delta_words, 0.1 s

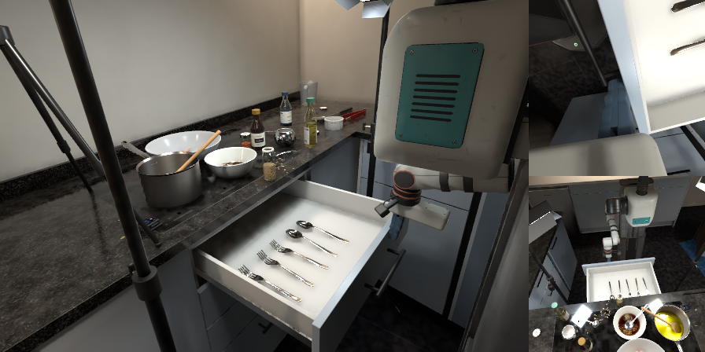R 317 503 660, -8 99 7, -77 -10 63, 0. Camera 598, -3 42 91, 100 7 0

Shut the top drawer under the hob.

R left 42 down 1 away 35 tipaway 4 tipleft 5
